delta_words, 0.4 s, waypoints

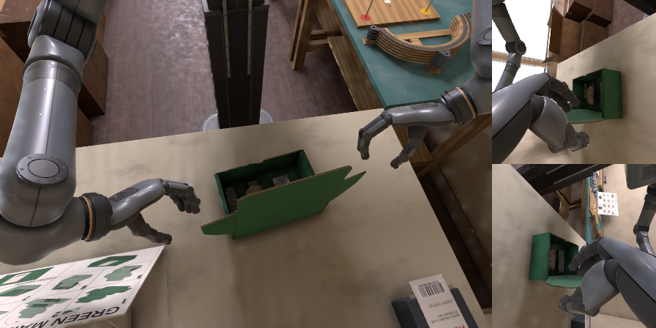R -127 497 142, 50 83 -24, 42 1 91, 47, tips 17 15 124, 26 78 125, 6 79 125, -15 79 121. L 281 500 283, -27 82 -51, 90 2 -44, 46, tips 17 -15 124, 26 -78 124, 6 -78 125, -15 -79 121. Base. Camera 1520, 1 89 46, 100 -1 0

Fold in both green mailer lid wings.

R right 11 down 7 near 5 tipnear 1 ccw 11 tipright 6 open 1t500500500i500500500m500499500r500500500 L left 3 down 5 near 9 tipnear 4 cw 13 tipleft 3 open 1t500501500i500500500m500500500r500500500 B500500500
